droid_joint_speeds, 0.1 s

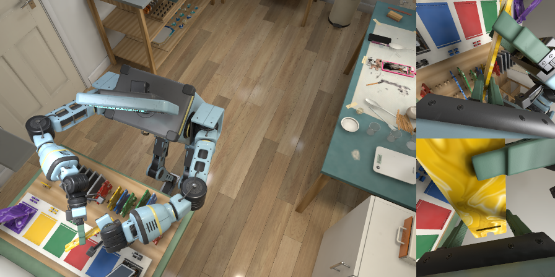R joints 133 25 -97 94 56 -46 -53, 668 -2 248, 75 43 -50, 22 55 80, 81. L joints 131 19 -88 56 132 -91 10, 591 58 254, -22 -56 -80, -46 -67 59, 11. Torso joints 395. Base. Camera 726 548 1417, -47 -21 -86, -38 92 -1

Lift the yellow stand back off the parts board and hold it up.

[-0.01, -0.01, 0.00, -0.03, 0.01, 0.01, -0.01, 0.35, 0.00, 0.00, 0.00, 0.00, 0.00, 0.00, 0.00, 0.72, 0.000, 0.000, 0.000, 0.00]
